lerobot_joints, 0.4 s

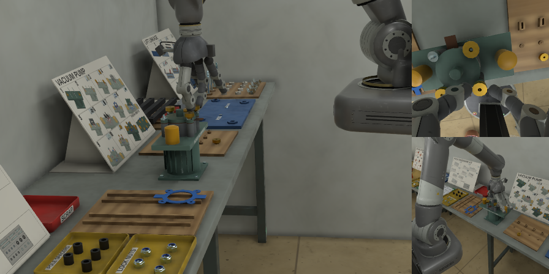R joints -25 20 -13 110 -10 60 84, 539 122 189, 0 0 -100, -2 -100 0, 27, tips 0 -26 176, 30 122 159, 0 24 178, -30 122 159. Torso joints 724. Base. Camera -160 1557 541, 41 -87 -27, -91 -41 -6
{"j1.pos": -25.1, "j2.pos": 19.6, "j3.pos": -12.8, "j4.pos": 109.8, "j5.pos": -10.2, "j6.pos": 60.0, "j7.pos": 84.2, "grip.pos": 17, "thumb_x.pos": 0.0, "thumb_y.pos": -25.9, "thumb_z.pos": 175.8, "index_x.pos": 30.3, "index_y.pos": 122.4, "index_z.pos": 159.1, "middle_x.pos": 0.0, "middle_y.pos": 24.0, "middle_z.pos": 178.2, "ring_x.pos": -30.3, "ring_y.pos": 122.1, "ring_z.pos": 159.3, "t1.pos": 724.0, "forward.pos": 0.0, "left.pos": 0.0, "turn_left.pos": 0.0}

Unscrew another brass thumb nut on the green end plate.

{"j1.pos": -33.2, "j2.pos": 20.6, "j3.pos": -22.3, "j4.pos": 110.0, "j5.pos": -6.2, "j6.pos": 60.2, "j7.pos": 128.9, "grip.pos": 16, "thumb_x.pos": 0.0, "thumb_y.pos": -24.3, "thumb_z.pos": 175.8, "index_x.pos": 30.3, "index_y.pos": 125.1, "index_z.pos": 156.5, "middle_x.pos": 0.0, "middle_y.pos": 21.8, "middle_z.pos": 178.2, "ring_x.pos": -30.3, "ring_y.pos": 125.6, "ring_z.pos": 156.3, "t1.pos": 724.0, "forward.pos": 0.1, "left.pos": 0.0, "turn_left.pos": 0.0}
